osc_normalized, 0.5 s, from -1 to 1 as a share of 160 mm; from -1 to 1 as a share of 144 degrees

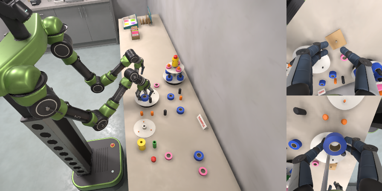R 537 77 143, 0 0 -100, -99 -13 0, 48, tips 0 -33 145, 12 33 146, -12 32 146. L 531 343 131, -1 -1 -100, 69 73 -1, 30, tips 0 24 145, 12 -23 147, -12 -23 146. Base. Camera 486 -746 1044, 3 68 -73, 99 -13 -7

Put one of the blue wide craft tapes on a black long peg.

[-0.030, 0.111, -0.056, -0.003, 0.000, 0.014, 0.47, 0.000, 0.000, 0.000, 0.000, 0.000, 0.000, 0.000, 0.000, 0.000, 0.000, 0.002, -0.001, 0.000, 0.000, 0.000, 0.52, 0.000, 0.000, 0.000, 0.000, 0.000, 0.000, 0.000, 0.000, 0.000, 0.000, 0.000, 0.000]
